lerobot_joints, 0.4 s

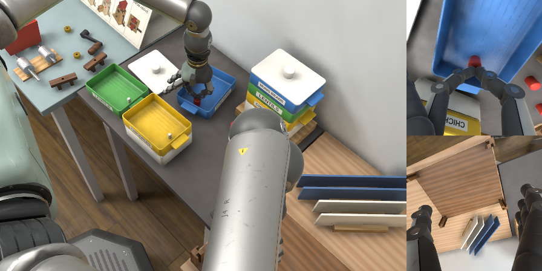R joints 143 50 -132 121 -76 27 63, 448 -291 303, 0 0 -100, 0 100 0, 126, tips 0 -75 145, 23 74 147, 0 74 147, -23 74 147. L joints 92 31 -112 82 -69 5 -83, 585 210 62, 0 -1 -100, 72 -70 0, 0, tips 0 9 145, 23 -98 133, 0 -5 147, -23 -97 134. Torso joints 811. Base. Camera 217 -479 1028, 27 47 -84, 88 -47 2
{"right_j1.pos": 142.5, "right_j2.pos": 50.1, "right_j3.pos": -131.8, "right_j4.pos": 121.2, "right_j5.pos": -75.5, "right_j6.pos": 27.4, "right_j7.pos": 62.6, "right_grip.pos": 100, "right_thumb_x.pos": 0.0, "right_thumb_y.pos": -75.3, "right_thumb_z.pos": 145.1, "right_index_x.pos": 23.0, "right_index_y.pos": 73.6, "right_index_z.pos": 146.7, "right_middle_x.pos": 0.0, "right_middle_y.pos": 73.6, "right_middle_z.pos": 146.7, "right_ring_x.pos": -23.0, "right_ring_y.pos": 73.6, "right_ring_z.pos": 146.7, "left_j1.pos": 91.6, "left_j2.pos": 30.9, "left_j3.pos": -112.3, "left_j4.pos": 81.8, "left_j5.pos": -68.6, "left_j6.pos": 4.5, "left_j7.pos": -82.9, "left_grip.pos": 0, "left_thumb_x.pos": 0.0, "left_thumb_y.pos": 9.2, "left_thumb_z.pos": 144.8, "left_index_x.pos": 23.0, "left_index_y.pos": -97.6, "left_index_z.pos": 133.4, "left_middle_x.pos": 0.0, "left_middle_y.pos": -4.8, "left_middle_z.pos": 146.9, "left_ring_x.pos": -23.0, "left_ring_y.pos": -97.3, "left_ring_z.pos": 133.9, "t1.pos": 810.8, "forward.pos": 0.0, "left.pos": 0.0, "turn_left.pos": 0.0}

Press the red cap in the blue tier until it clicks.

{"right_j1.pos": 142.2, "right_j2.pos": 49.7, "right_j3.pos": -131.8, "right_j4.pos": 120.6, "right_j5.pos": -75.4, "right_j6.pos": 27.4, "right_j7.pos": 62.4, "right_grip.pos": 100, "right_thumb_x.pos": 0.0, "right_thumb_y.pos": -75.3, "right_thumb_z.pos": 145.1, "right_index_x.pos": 23.0, "right_index_y.pos": 73.6, "right_index_z.pos": 146.8, "right_middle_x.pos": 0.0, "right_middle_y.pos": 73.6, "right_middle_z.pos": 146.8, "right_ring_x.pos": -23.0, "right_ring_y.pos": 73.6, "right_ring_z.pos": 146.8, "left_j1.pos": 89.7, "left_j2.pos": 30.1, "left_j3.pos": -112.9, "left_j4.pos": 79.7, "left_j5.pos": -67.0, "left_j6.pos": 4.0, "left_j7.pos": -83.9, "left_grip.pos": 0, "left_thumb_x.pos": 0.0, "left_thumb_y.pos": -4.7, "left_thumb_z.pos": 137.8, "left_index_x.pos": 23.0, "left_index_y.pos": -94.4, "left_index_z.pos": 136.5, "left_middle_x.pos": 0.0, "left_middle_y.pos": 17.5, "left_middle_z.pos": 134.3, "left_ring_x.pos": -23.0, "left_ring_y.pos": -91.2, "left_ring_z.pos": 137.4, "t1.pos": 810.6, "forward.pos": 0.0, "left.pos": 0.0, "turn_left.pos": 0.0}
